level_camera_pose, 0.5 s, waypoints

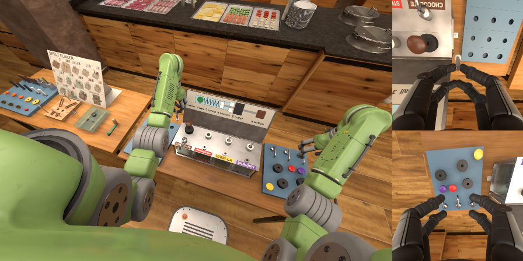R 494 599 263, 0 100 0, -95 0 32, 46, tips 18 -31 147, 18 31 146, -18 31 146, -18 -31 146. L -98 597 530, 0 100 1, -95 -1 32, 3, tips 18 10 145, 18 -9 146, -18 -6 145, -18 3 146. Base. Camera 835, 0 84 55, 100 0 0
R624650316500600500405500532046t500500500i500500500m500500500r500500500 L475649382500600501405499532003t500500500i500500500m500500500r500500500 B500500500

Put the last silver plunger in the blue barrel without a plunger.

Ri500501500m500501500r500499500 L509646370500600500405500532000t500476486i500535477m500534476r500465474
